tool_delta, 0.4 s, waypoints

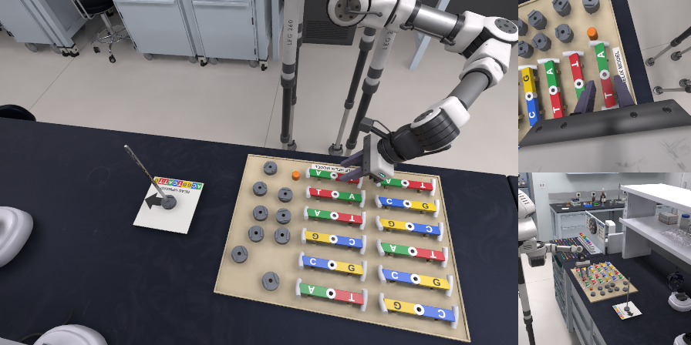R 188 604 380, -56 82 13, 22 0 98, 34. Base. Camera 668, -5 84 53, 100 6 0

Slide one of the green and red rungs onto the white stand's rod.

R485500521500500500500 B500500500
